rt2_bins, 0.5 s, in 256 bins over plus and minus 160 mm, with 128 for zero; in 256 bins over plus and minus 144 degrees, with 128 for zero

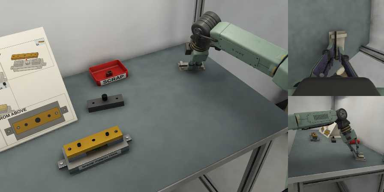R 843 -361 28, 42 -28 -87, 73 -47 50, 12. Base. Camera 235 284 587, 64 -43 -64, -57 -82 -2

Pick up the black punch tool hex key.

0 128 128 128 128 128 128 255 128 128 128
